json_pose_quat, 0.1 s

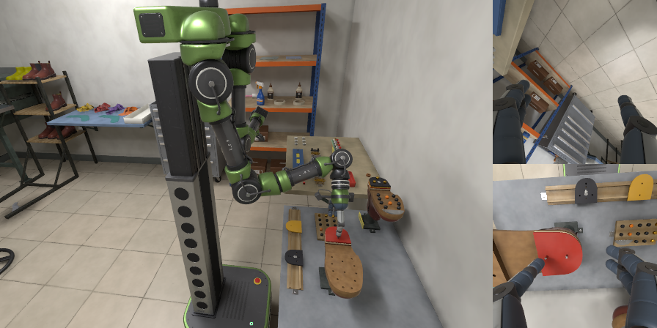R 493 -161 1031, 1 0 -100, -5 100 0, 92, tips 0 -55 145, 12 54 146, -12 54 146. L 83 564 1004, -2 48 -88, -70 -63 -33, 126, tips 0 75 145, 12 -74 147, -12 -74 147. Base. Camera 306 -954 1703, -16 86 -48, 99 16 -3
{"right": {"position": [0.493, -0.161, 1.031], "rotation": [0.007, -0.023, 1.000, 0.000], "gripper": 0.092, "thumb": [0.000, -0.055, 0.145], "index": [0.012, 0.054, 0.146], "middle": [-0.012, 0.054, 0.146]}, "left": {"position": [0.083, 0.564, 1.004], "rotation": [0.226, -0.898, 0.363, 0.101], "gripper": 0.126, "thumb": [0.000, 0.075, 0.145], "index": [0.012, -0.074, 0.147], "middle": [-0.012, -0.074, 0.147]}, "base": [0.000, 0.000, 0.000]}

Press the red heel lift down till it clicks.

{"right": {"position": [0.488, -0.137, 1.028], "rotation": [0.000, -0.070, 0.998, 0.000], "thumb": [0.000, -0.056, 0.145], "index": [0.012, 0.055, 0.146]}}
